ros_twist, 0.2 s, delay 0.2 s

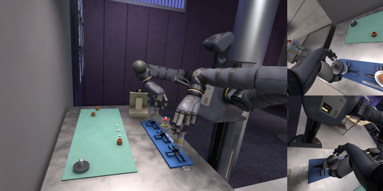R 402 -27 989, 0 1 -100, -80 60 1, 57, tips 15 10 124, 24 83 126, 6 83 125, -10 40 66, -21 40 59. L 417 242 989, 1 -1 -100, -81 -59 0, 57, tips 15 -10 124, 24 -83 126, 6 -83 125, -10 -41 66, -22 -39 59. Base. Camera 777 749 1281, -35 -90 -27, -94 34 8

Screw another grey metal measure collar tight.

right_twist: {linear: {x: 0.000, y: 0.000, z: 0.000}, angular: {x: 0.02, y: 0.02, z: 1.02}}
right_gripper: {position: 0.047}
right_thumb: {thumb_x: 0.000, thumb_y: 0.015, thumb_z: 0.000}
right_index: {index_x: 0.000, index_y: -0.024, index_z: 0.000}
right_middle: {middle_x: 0.000, middle_y: -0.015, middle_z: 0.000}
right_ring: {ring_x: 0.000, ring_y: 0.000, ring_z: 0.000}
right_little: {little_x: 0.000, little_y: 0.000, little_z: 0.000}
left_twist: {linear: {x: 0.000, y: -0.003, z: 0.000}, angular: {x: 0.01, y: -0.01, z: 1.04}}
left_gripper: {position: 0.048}
left_thumb: {thumb_x: 0.000, thumb_y: -0.015, thumb_z: 0.000}
left_index: {index_x: 0.000, index_y: 0.020, index_z: 0.000}
left_middle: {middle_x: 0.000, middle_y: 0.020, middle_z: 0.000}
left_ring: {ring_x: 0.000, ring_y: 0.000, ring_z: 0.000}
left_little: {little_x: 0.000, little_y: 0.000, little_z: 0.000}
cmd_vel: {linear: {x: 0.000, y: 0.000}, angular: {z: 0.00}}
